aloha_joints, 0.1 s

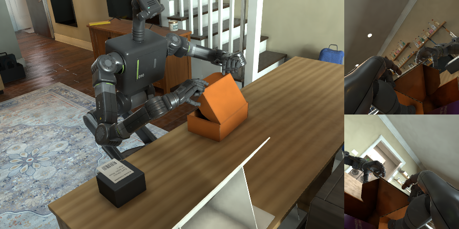R joints 51 29 -13 100 112 -60 -53, 544 -82 184, 25 82 -52, 6 52 85, 49, tips 15 3 124, 15 91 125, 6 43 74, -9 40 66, -21 39 59. L joints 57 57 -38 111 141 -29 -70, 527 108 182, 37 -77 -52, -13 51 -85, 49, tips 14 -3 124, 15 -90 125, 6 -43 74, -10 -40 66, -22 -39 60. Torso joints 141. Base. Camera 1283 -982 728, -63 61 -48, 72 69 -6
[0.991, 0.988, -0.669, 1.935, 2.462, -0.514, -1.219, 0.51, 0.014, -0.003, 0.124, 0.015, -0.090, 0.125, 0.006, -0.043, 0.074, -0.010, -0.040, 0.066, -0.022, -0.039, 0.060, 0.884, 0.498, -0.227, 1.748, 1.951, -1.042, -0.928, 0.51, 0.015, 0.003, 0.124, 0.015, 0.091, 0.125, 0.006, 0.043, 0.074, -0.009, 0.040, 0.066, -0.021, 0.039, 0.059, 0.141, 0.000, 0.000, 0.000]

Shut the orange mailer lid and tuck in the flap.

[0.811, 0.918, -0.512, 1.951, 2.444, -0.600, -1.420, 0.49, 0.016, -0.004, 0.124, 0.015, -0.090, 0.125, 0.006, -0.043, 0.074, -0.010, -0.040, 0.065, -0.021, -0.039, 0.059, 0.789, 0.456, -0.171, 1.764, 2.010, -1.102, -1.163, 0.49, 0.016, 0.005, 0.124, 0.015, 0.090, 0.125, 0.006, 0.044, 0.075, -0.009, 0.040, 0.066, -0.021, 0.039, 0.059, 0.141, 0.000, 0.000, 0.000]
